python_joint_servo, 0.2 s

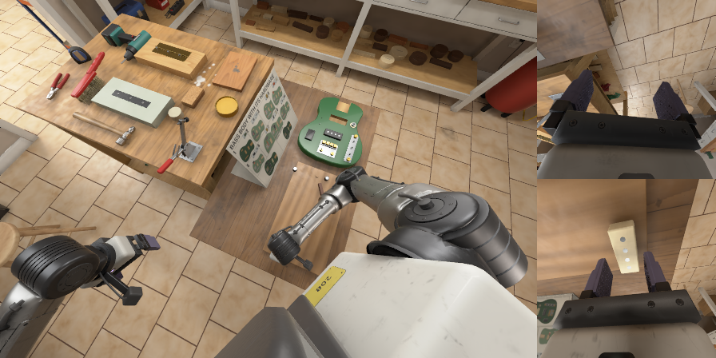R joints 19 29 -85 129 21 -101 64, 165 -64 78, 0 0 -100, -44 90 0, 50. L joints 62 56 -67 128 77 -99 68, 400 240 315, 0 0 -100, 0 100 0, 94. Torso joints 416. Base. Camera 201 -36 808, 26 -23 -94, -66 -75 0
right.servo_j([0.326, 0.508, -1.490, 2.249, 0.369, -1.757, 1.110])
right.gripper.move(0.050)
left.servo_j([1.082, 0.975, -1.169, 2.239, 1.351, -1.725, 1.192])
left.gripper.move(0.094)
torso.move(0.416)
base.move(0.000, 0.000, 0.000)

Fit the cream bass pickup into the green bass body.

right.servo_j([0.322, 0.508, -1.493, 2.233, 0.363, -1.740, 1.106])
